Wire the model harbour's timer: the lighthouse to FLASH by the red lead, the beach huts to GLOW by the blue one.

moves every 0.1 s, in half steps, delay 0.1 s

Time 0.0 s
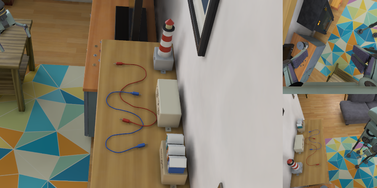C545 R386791609537592488417527451120e290787626

hold
B504500500
B514500500
B529500500
B542500500
B554500499
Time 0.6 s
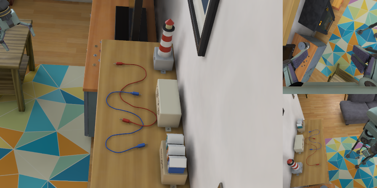C545 R396791612537592488417527451120e300787630

B560500499
B562500500
B561500500
B558500500
B550500499
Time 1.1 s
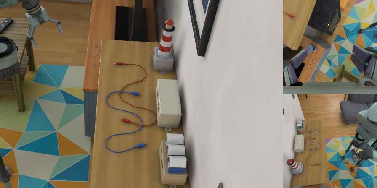C545 R426791622537592488417527451120e331787640

B539500499
B525500500
B511500500
hold
hold
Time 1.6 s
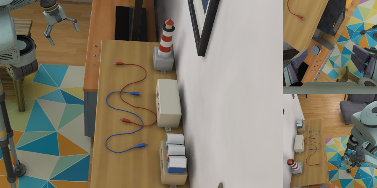C545 R438791626537592488417527451120e342787644

hold
hold
hold
hold
R508498499498498501460
R518496498496494500460
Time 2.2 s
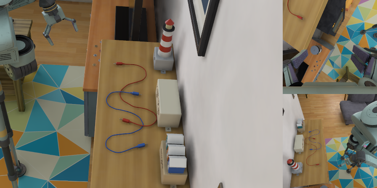C545 R438791626537592488417527451120e342786644

R540490492491482499460
R562484488484470497460
R575482485477458496460
R581484483473450491460
R579488483472446487460
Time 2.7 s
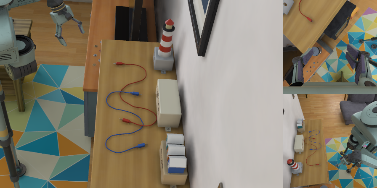C545 R452788623542590486433520429086e349776648

R579492483472444483460e508464497
R579498483473446480460
R580502481475446477464
R580506481480450475500
R579510482485454476500
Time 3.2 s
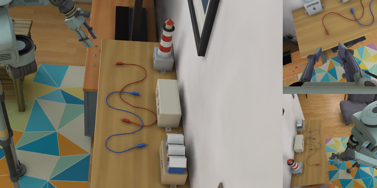C545 R473787619561579491477507403041e353764647

R570512483488464479500
R556512486492474484500e534464505
R534510489495486491500e530492512
R515504494498494494500e517510513
R506502498e508512510
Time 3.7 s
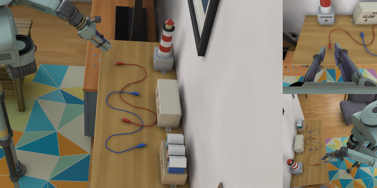C545 R487790615572570501502500400027e360757648

hold
hold
hold
hold
R504500500499500503500
R511502500500500506500
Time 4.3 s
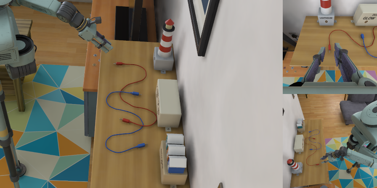C545 R488790615572569502502500400027e361758649

R520508501500498517500e552482515
R526510501499498526500e579486524
R529512502499498532500e597488526
R529514502501498536500e602486522
R528514500499498537500e606490516
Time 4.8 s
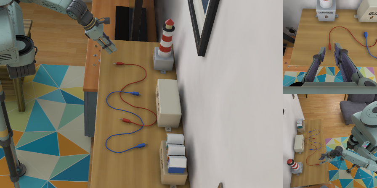C545 R494792615557582502504500400027e381754654

R525514499499498537500e602496511
R522514501499498537500e601502507
R522514501499498537500e601508503
R524516502499498537500e600514499
R523518500501498536500e598516494
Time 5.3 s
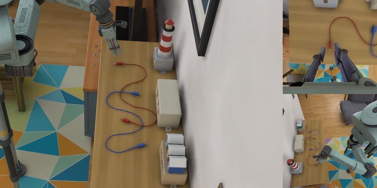C545 R500796616526597501505499400027e408755656

R522520501499498537500e593506485
R520522501499498537500e580498479
R520522501500498534500
R519524499499498532500
R515526501500498528500e557494475
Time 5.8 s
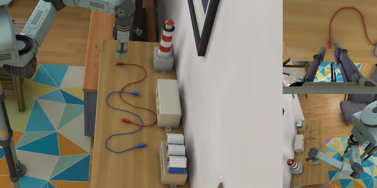C545 R505802616493600499507500400027e430756651

R509526501499498522500e541494478
R502516499500498513500
R498510501500500504500
hold
R500502500
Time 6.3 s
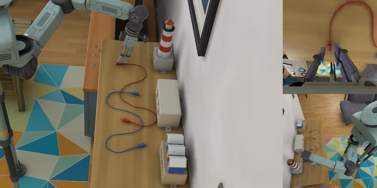C545 R507806616479598498508500400027e435756648

R499500498500500500500
hold
R500500500
hold
R500502500
R500506500
R498510501
R498512501500502500500
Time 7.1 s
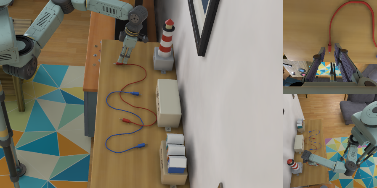C545 R507807616479598498508500400027e435757648

R498512501
R500510500
R500510500
R500512500500502500500
R498512501
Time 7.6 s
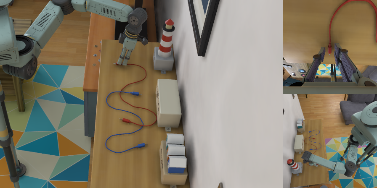C545 R506810616479598499507500400027e435758649

R500512500
R500512500
R500510500
R500508500
R500506500
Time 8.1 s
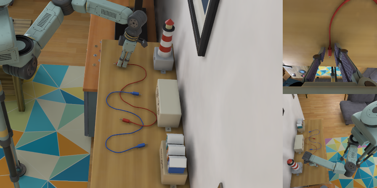C545 R506813616479598499506500400027e435759649

R500500500
hold
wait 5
R500494500
R500484500
R504472500
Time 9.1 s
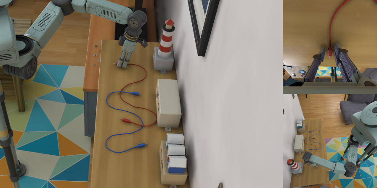C545 R506812616479598499506500400027e435758649

R506466500
R504476500
R500492500
hold
hold
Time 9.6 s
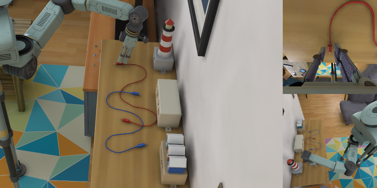C545 R507807616479598499506500400028e436756648

hold
R498504501
R498510501
R498516501
R497522499
R497522499
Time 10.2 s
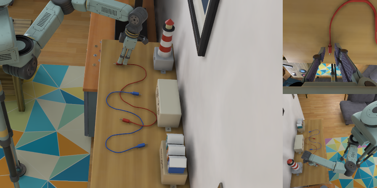C545 R507810616479598499506500400027e435758649

R500520500
R500514500
R500508500
hold
hold
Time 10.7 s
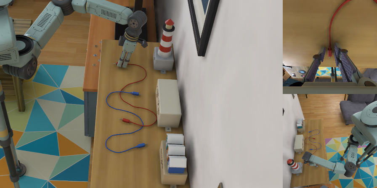C545 R507813616479598499506500400028e435759649

R500502500500500500473
hold
hold
hold
hold
hold
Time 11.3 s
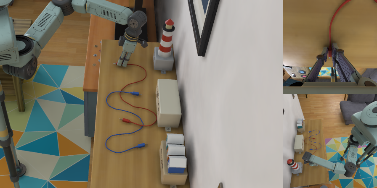C545 R507813616479598499506500400012e435759649

hold
hold
hold
hold
R503492501
R504484500500504500500
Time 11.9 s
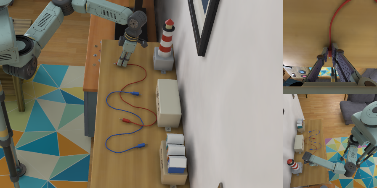C545 R507813616479598499506500400012e435759649

R509476501500524500500
R513472501500548500500
R516474503500564500500
R516480503500574500500
R516484503500578500500
